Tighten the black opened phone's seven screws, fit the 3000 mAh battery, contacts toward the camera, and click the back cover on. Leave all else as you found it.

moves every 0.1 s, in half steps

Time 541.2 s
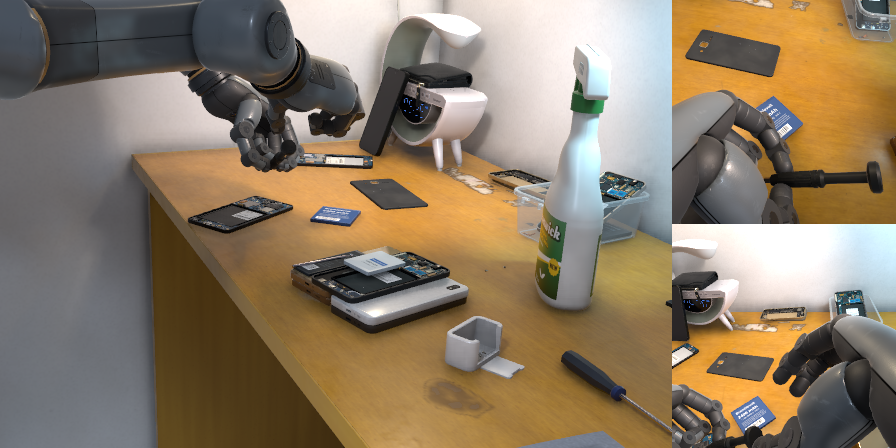C519 R490553497480572566593493536044t517516624i526576625m506576624r487540566e421515387 L479575518524576440435467431000t516466607i525446609m506455564r486457557e363523552

R478512470483482477500t500504500i500497500m500497500r500500501 L470498524519492515500
R474522471481480477500t500504499i500498500m500498500r500500501 L470498524519492515500
R472522473481478477500t500508498i500496499m500495499r500500498 L470496524521492513500
R472522473481476477500t500501500i500499500m500499500r500501500 L472496522521494513500
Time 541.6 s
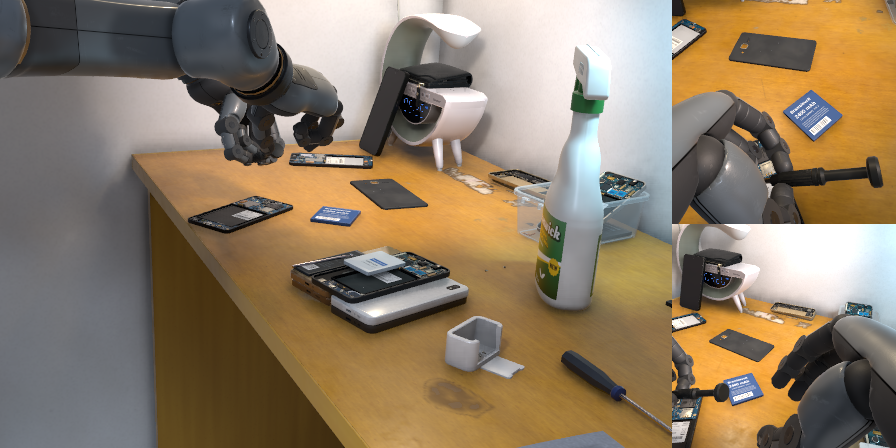C519 R485557491483583554585485550033t517523623i526572624m506572624r487540566e421508380 L473574523520585452442470424000t516466607i525446609m506455564r486457557e362522554

R472522473480476479500t500506500i500496500m500497500r500500499 L472498522520492513500
R472524473478476480500t500499501i500501501m500500501r500500501 L472498522520492513500
R474522473478476480500t500507499i500497500m500496500r500500499 L470498524521492513500
R474524473477476482500t499498500i500499500m500500501r500500501 L470496524522492511500
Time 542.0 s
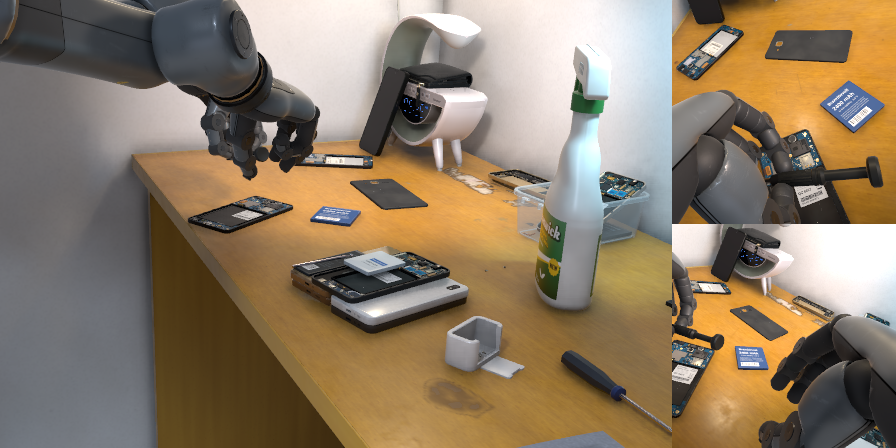C519 R478563484490593536570482569025t517528623i526569625m506568624r487541566e423501376 L466574529513594468450478416000t516466607i525446609m506455564r486457557e362522555

R474524473477476484500t500498500i500499500 L470498522520490511500
R471524475479474487500t500498501i500499500m500500501 L472500522520490511500e505496505
R471522475479472487500t500501501i500498500m500498500 L472498522522492511500
R472522473476474488500t500505499i500497499m500496498 L472498522522492511500
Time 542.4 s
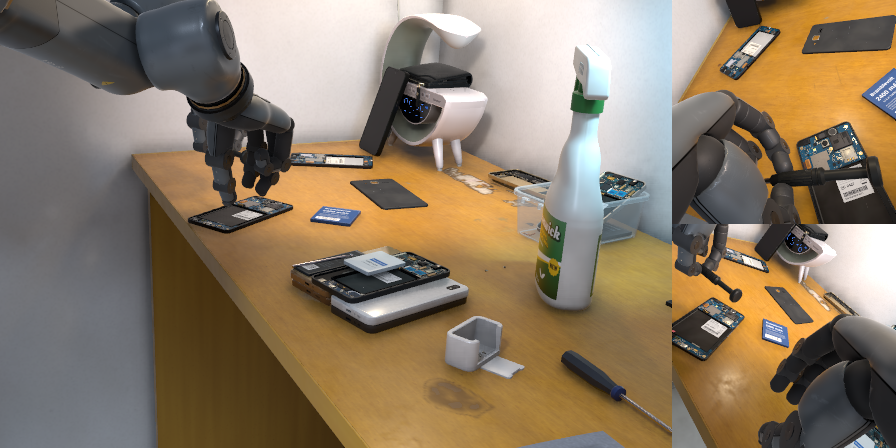C519 R473568477495598518554488583025t517526624i525568625m506568625r487540567e426494373 L459574535507599484457488410000t516466607i525446609m506455564r486457557e362521556

R474522473476474488500t500502500i500498500m500497499 L470498522522490511500
R472524473476472490500t500504499m500497499 L470498522522490509500
R473524475477474492500t501510498i500496499m500495499r500500498 L475500521520492509500
R485514486487484495500t500500501i500499500m500500501r500499500 L485500513513494505500
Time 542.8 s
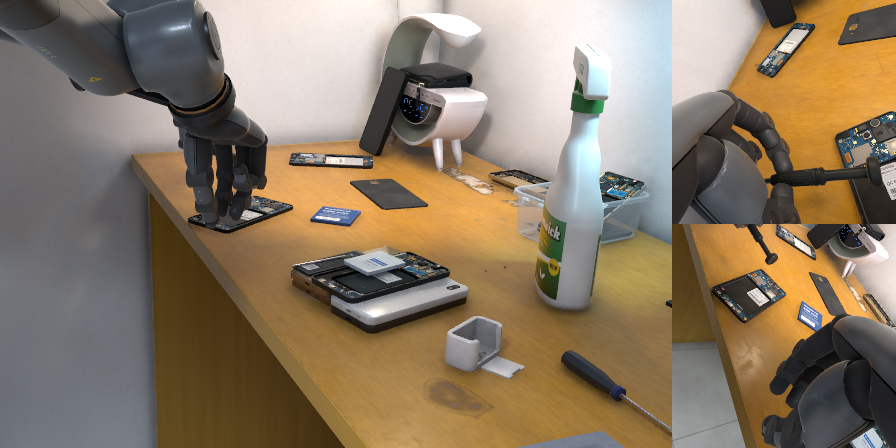C519 R467573471500600501537499593014t517533622i525564624m506563623r487540566e430487373 L453574540500600499464500407000t516466607i525446609m506455564r486457557e362521556

R495504495t500503500i500497500m500498500r500500499 L495500505
Rt499495501i500501501m500503501r500500501 L498500500
hold
R500498502
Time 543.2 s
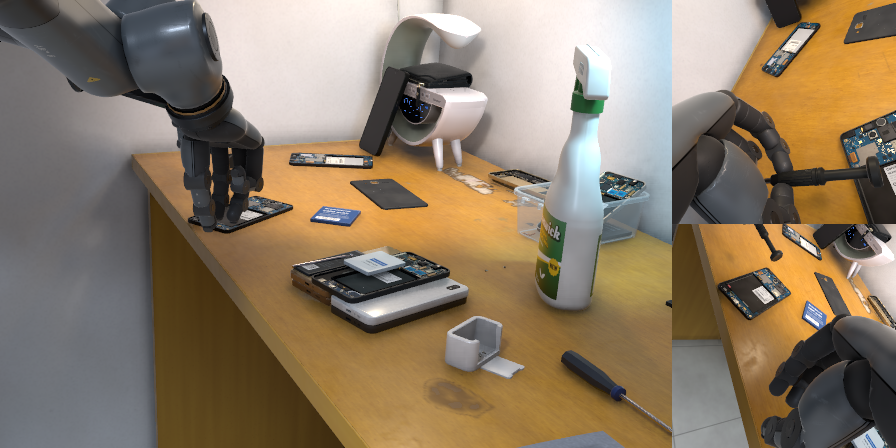C519 R467574471500600501536499593018t517530623i525565625m506565624r487540566e430487373 L453574540500600500464500407000t516466607i525446609m506455564r486457557e362522556

Rt500498500i500501500
B500500498
B500500494
B500500487
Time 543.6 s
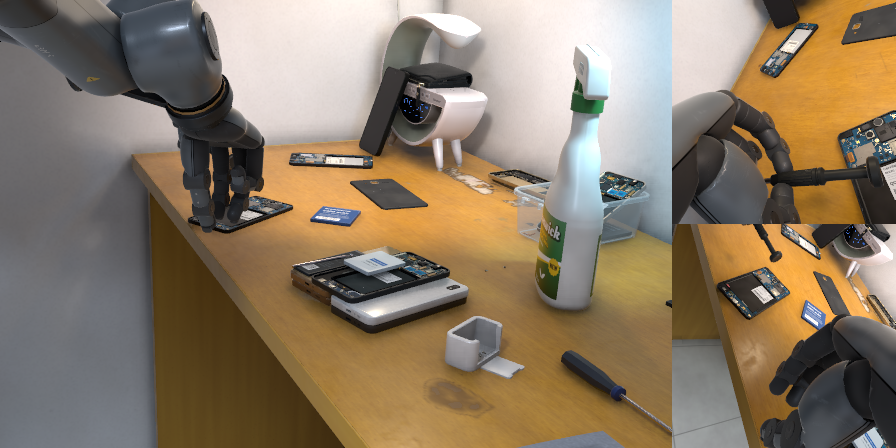C519 R467573470500600501537499593021t517528623i525565625m506566625r487540567e430487373 L454574539500600500463500407000t516466607i525446609m506455564r486457557e362522556

B500500479
R500500498 B500500471
L500500498 B500500465
B500500459
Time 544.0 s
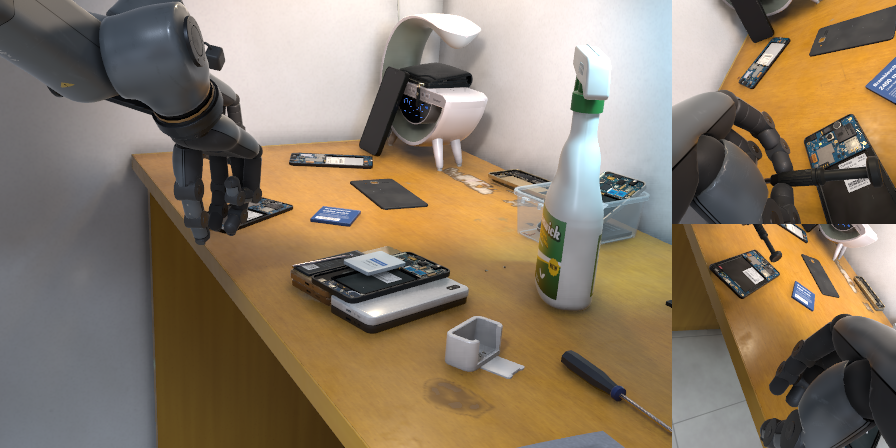C519 R467573461500600501543499590021t517528623i525565625m506566625r487540567e423487366 L459574531500600500457500410000t516466607i525446609m506455564r486457557e369522554

R499500498 B500500454
L500498498 B500500448
B500500443
B500500438
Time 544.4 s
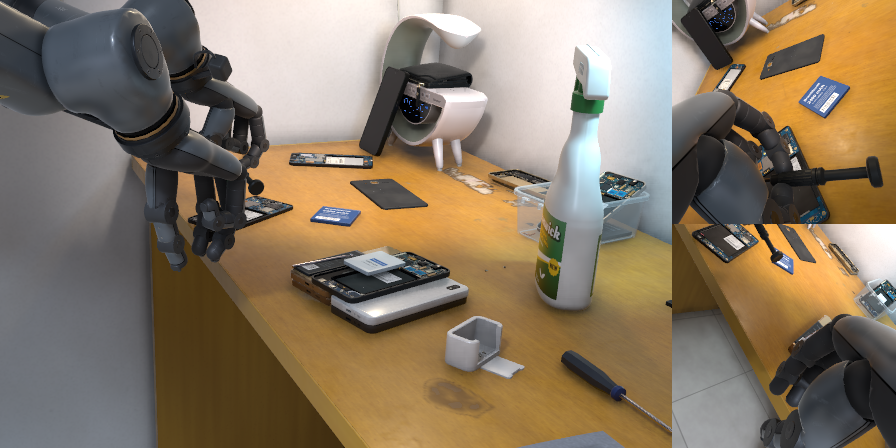C519 R464573440500600500558499581021t517528623i525566625m506566625r487540567e406487356 L468574510500600500442500419000t516466607i525446609m506455564r486457557e383522549

L500500500 B500500433
B500500428
L500500500500502500500 B499500424
B499500421
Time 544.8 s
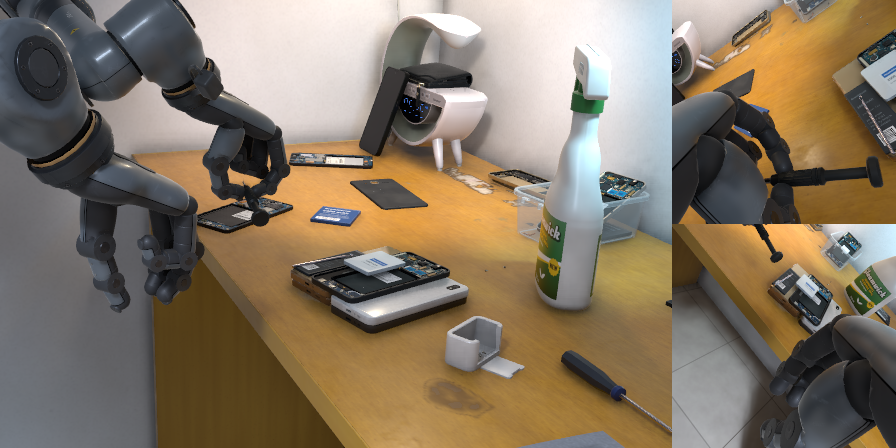C519 R456573415500600500574499567021t517528623i525566625m506566625r487540567e382487345 L475574483500600500425500434000t516466607i525446609m506455564r486457557e399521540

R499500498498502500500 B500500419
B500500416
B500500415
B500500413
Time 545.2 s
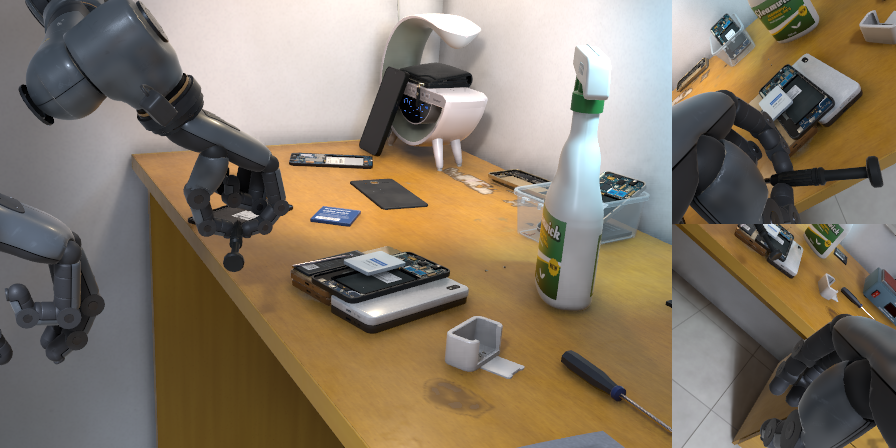C519 R442574392500600500587500549021t517528623i525565625m506566625r487540567e351487340 L475574454500600500413500451000t516466607i525446609m506455564r486457557e415521525

L498498500 B500500413
B500500413
B500500414
B500500415
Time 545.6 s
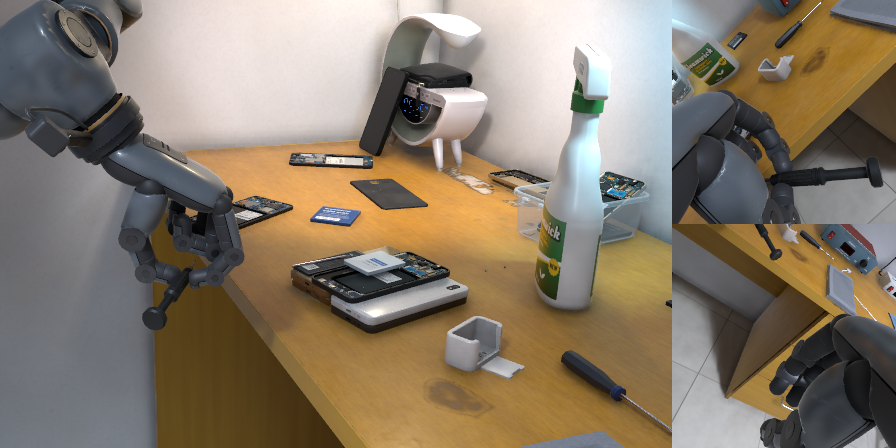C519 R417574368500600499598500522021t517528623i525565625m506566625r487540567e319487343 L466574418500600500402500478000t516466607i525446609m506455564r486457557e428521505

L500500500 B499500417
B499500420
B500500423
B500500426
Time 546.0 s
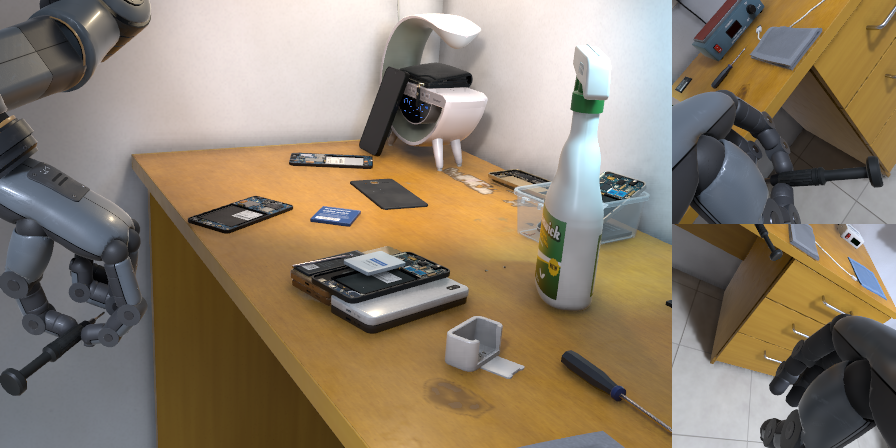C519 R395573355500600499600500501021t517528623i525565625m506566625r487540567e290487353 L454574394500600500400500499000t516466607i525446609m506455564r486457557e434521484

B500500430
B500500435
R501498502 B500500440
L501500502 B500500446
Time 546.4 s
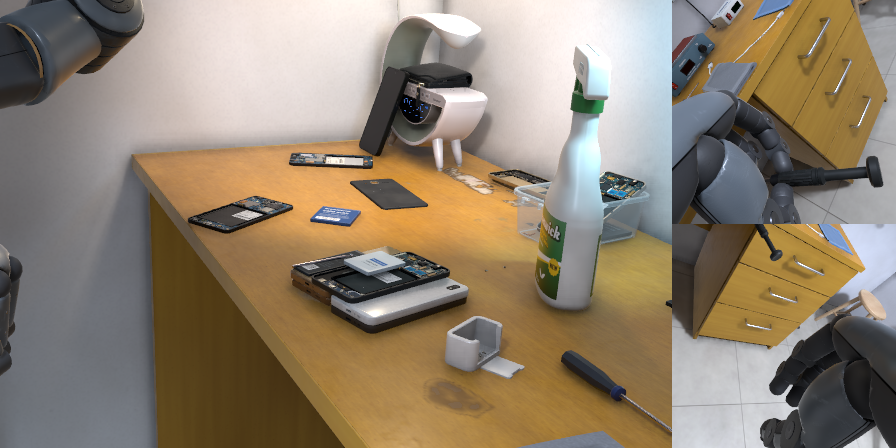C519 R372574348500600499598500481021t517528623i525565625m506566625r487540567e269487366 L437574374500600500402500519000t516466607i525446609m506455564r486457557e436521466

B500500451
B500500457
B500500463
B500500470
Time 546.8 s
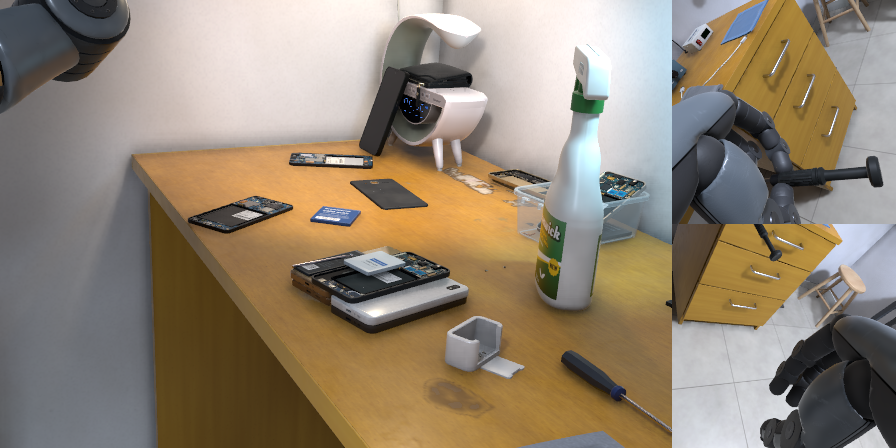C519 R355573345500600499595500467021t517528623i525565625m506566625r487540567e257487377 L423574362500600500405500533000t516466607i525446609m506455564r486457557e436521455

R502500500502498500500 B500500476
L501500502 B499500483
L503500503500498500500 B499500490
B501500497
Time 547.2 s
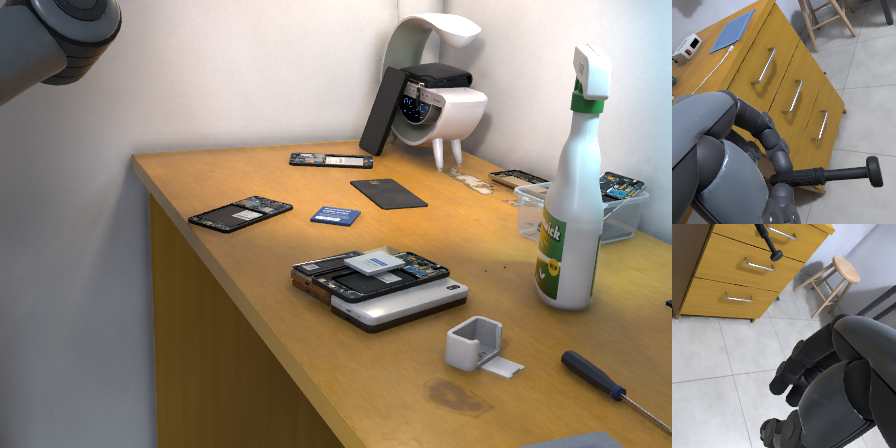C519 R350573345500600500593500464021t517528623i525565625m506566625r487540567e252487381 L419574359500600500407500536000t516466607i525446609m506455564r486457557e435522450

L500498500 B507500503
B517500507
R503502497 B527500512
B537500517
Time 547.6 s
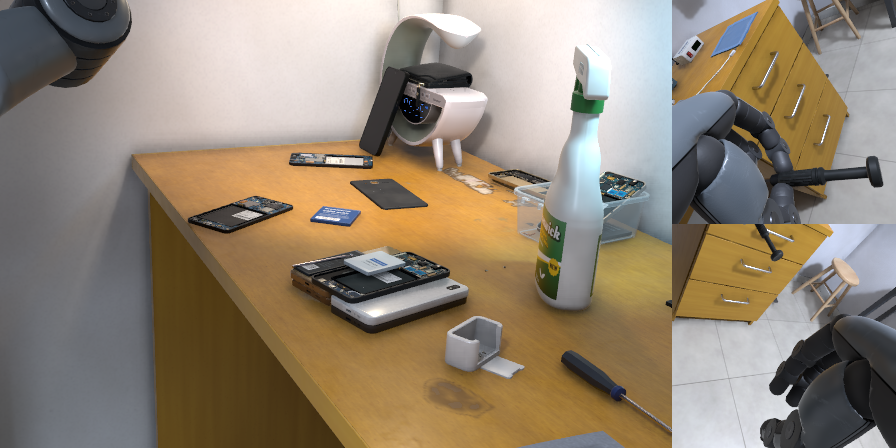C519 R356573339500600500594500466021t517528623i525565625m506566625r487540567e257487375 L425573354501600500406501534000t516466607i525446609m506455564r486457557e438522445

B546501521
L504502499 B554501523
R504500499 B559501523
B564501523
